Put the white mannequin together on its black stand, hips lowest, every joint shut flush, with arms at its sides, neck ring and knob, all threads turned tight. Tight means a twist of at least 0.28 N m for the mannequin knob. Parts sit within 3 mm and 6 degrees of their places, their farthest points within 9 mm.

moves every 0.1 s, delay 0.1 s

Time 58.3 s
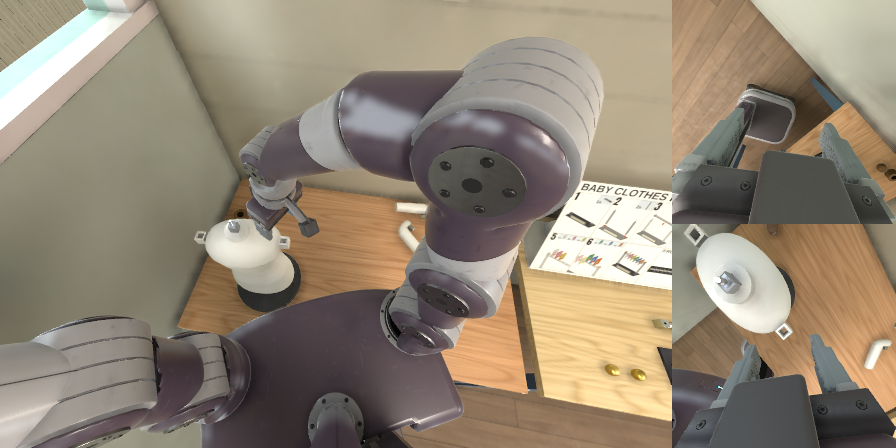C560 R474629324488599511559498581063e525532284 L388654223497600498459500591094e423538239

R547531514491507486500
R547532515490507487500
R546533515490507487500
R545533515490507488500
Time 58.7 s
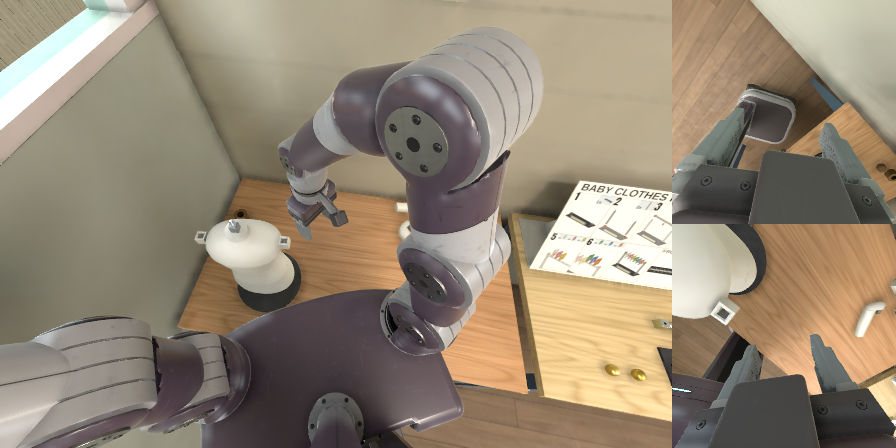C560 R496645331510599494567498574063e520536296 L388654223497600498459500591094e424538239

R544533515491506490500
R543533515492505491500
R542533516493505492500
R542533516493504494500
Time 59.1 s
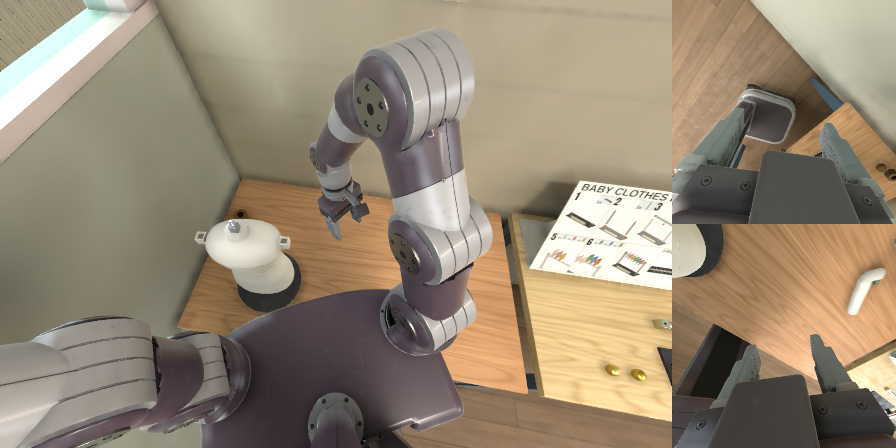C560 R514659338520596480573499568063e518544313 L388654223497600498459500591094e424538239

R542533516494503495500
R542534515495503496491
R542533515496503497500
R542533514497503497500
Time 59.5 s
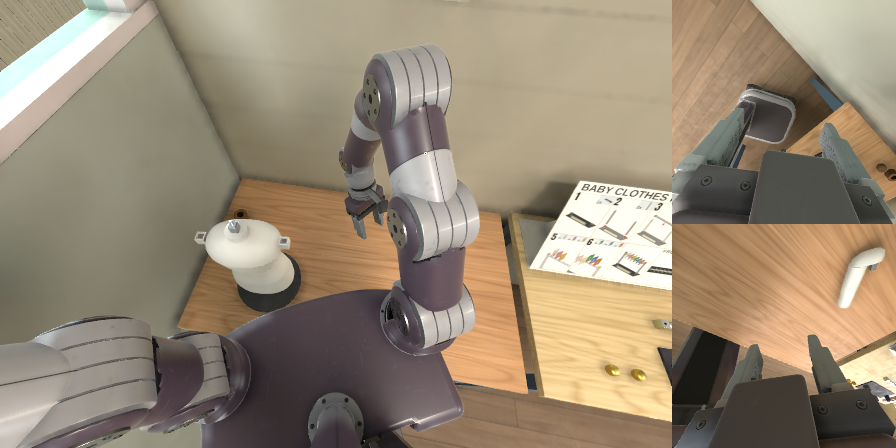C560 R529672343523593471576501565054e523556330 L388654223497600498459500591094e424538239

R542534514498503498500
R542535514498504498500
R541535513498504498500
R540536513499503498500
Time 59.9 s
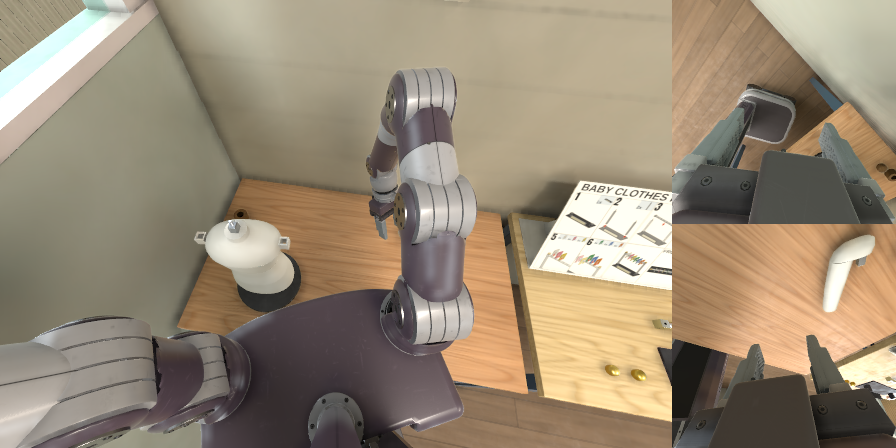C560 R547686349523591466580502561054e534570342 L388654223497600498459500591094e423538239

R539537513500503499500
R538537513501503499500
R537537512
R534535511501501499500
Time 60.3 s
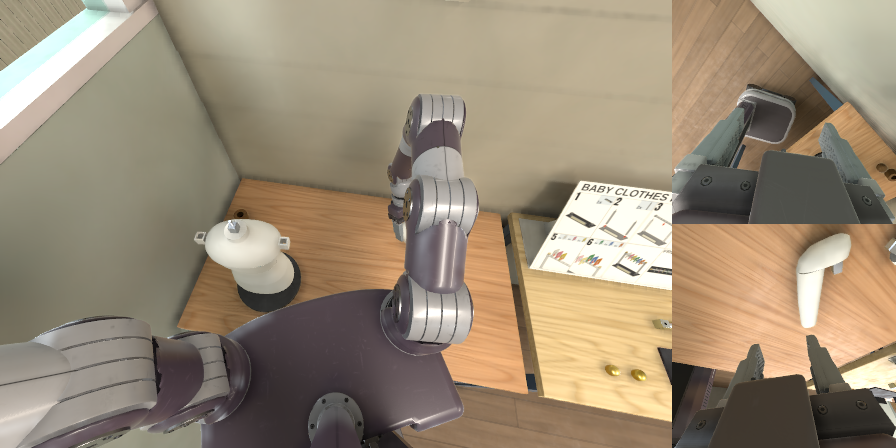C560 R563702355523590464582502557054e546586349 L388654223497600498459500591094e423538238

R526528508501501499500
R517519505502501499500
R509510501
hold
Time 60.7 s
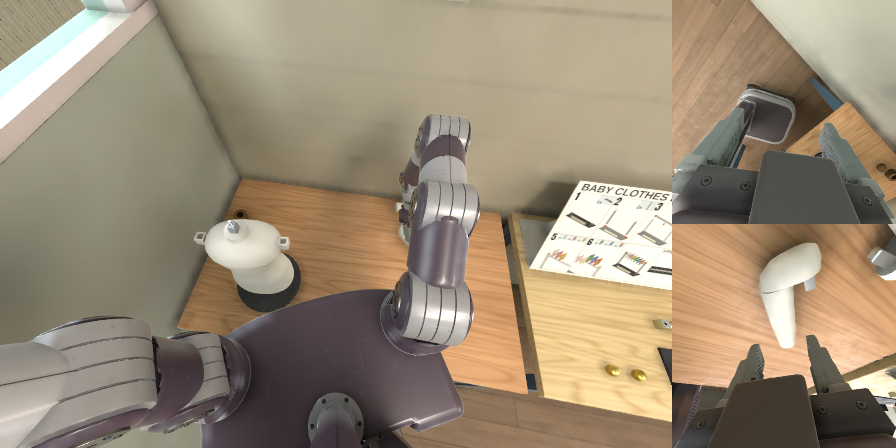C560 R571711357523591465583501556054e552595351 L388654223497600498459500591094e423538238

hold
hold
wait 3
R499499499
hold
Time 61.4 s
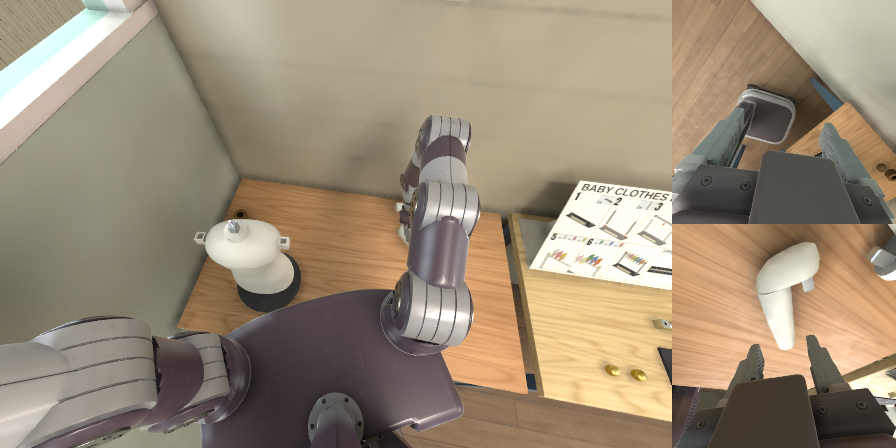C560 R571711357523591465583500556054e552595351 L388654223497600498459500591094e423538239

hold
R500500500
R500501500
R501506500
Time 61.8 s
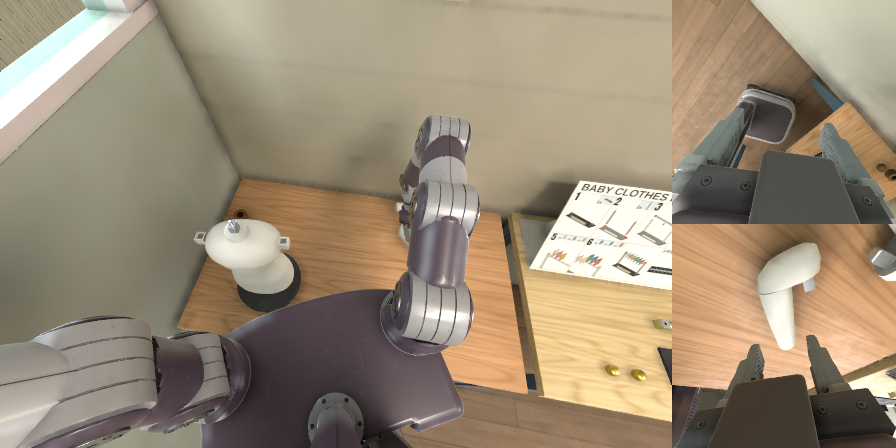C560 R571712357523591465583500556054e552596351 L388654223497600498459500591094e423538239

R502512500
R502518499
R502521497
R502520496
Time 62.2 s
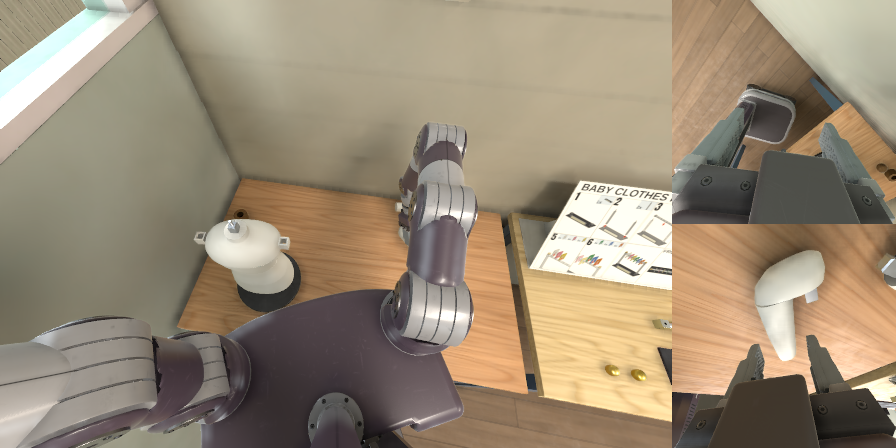C560 R572719357523591465583500556054e552603352 L388654223497600498459500591094e423538239

R502517496
R502513497
R502510498
hold
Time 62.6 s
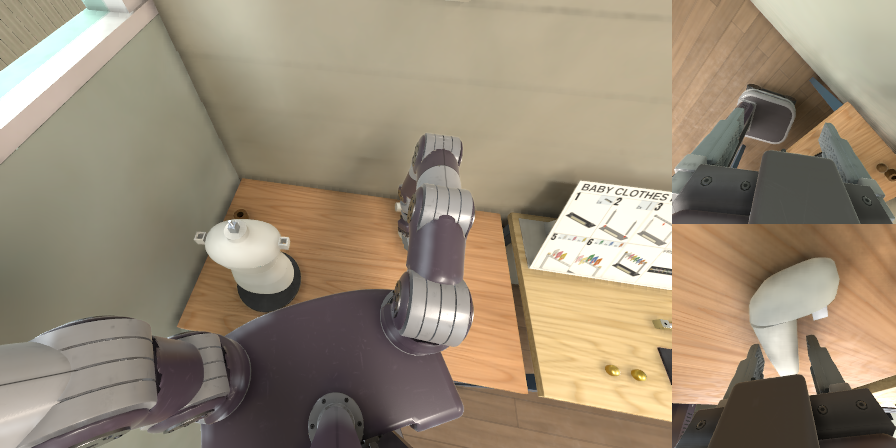C560 R573726356523591465583500556054e553609352 L388654223497600498459500591094e423538239

hold
hold
R500499500500500500472
hold
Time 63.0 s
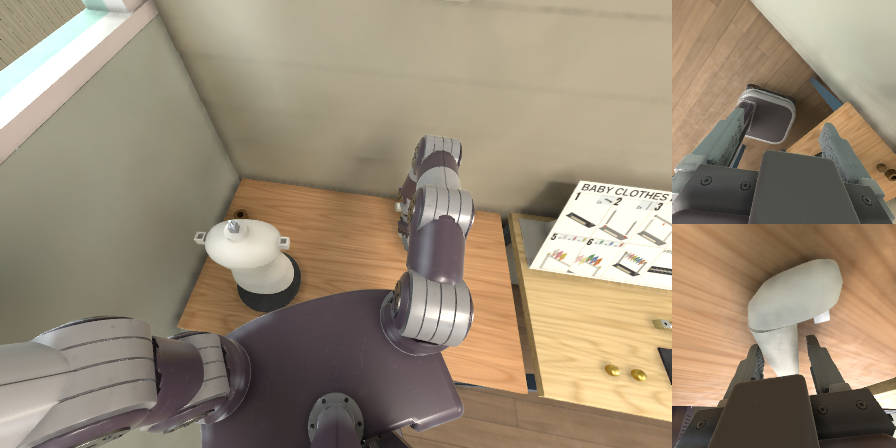C560 R573726356523591465583500556035e553609352 L388654223497600498459500591094e423538239

hold
hold
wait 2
R500490499
R499480499500499500500
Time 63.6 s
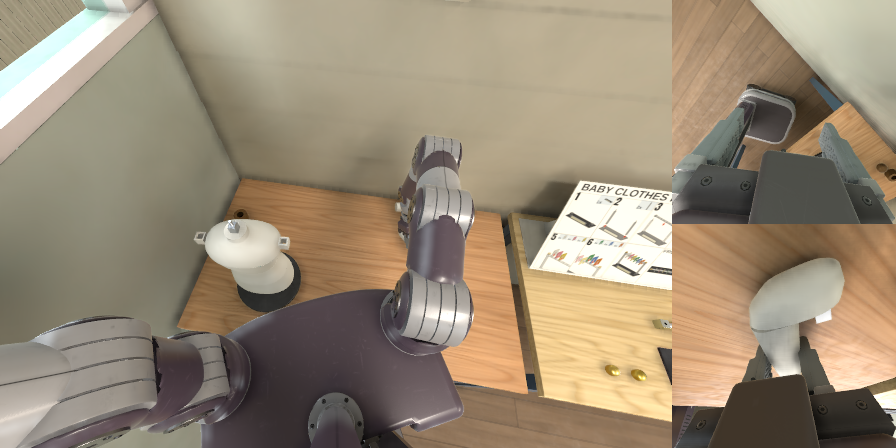C560 R573723356523591465583500556035e553607352 L388654223497600498459500591094e423538238

R495471497501495500500
R489466495503489501500
R479465492507480505500
R470467489509473510500
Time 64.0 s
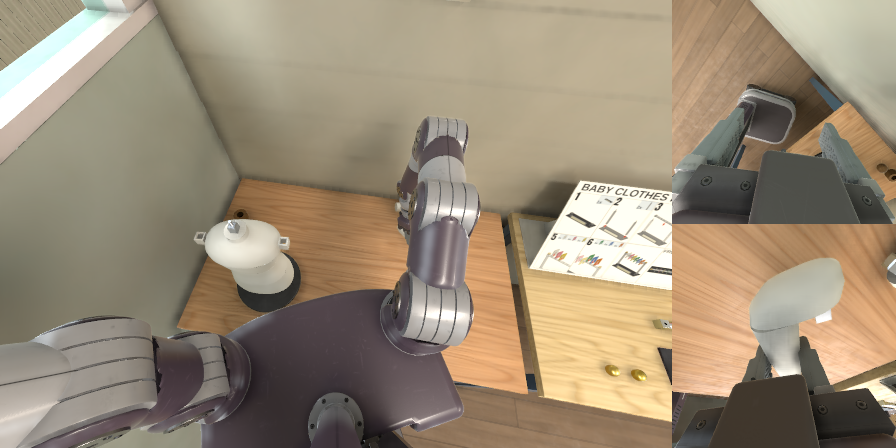C560 R566709354526594479568498573035e549590349 L388654223497600498459501591094e423538238

R463471486509471515500
R460474484508471519500
R460477484506473521500
R461479485505475522500
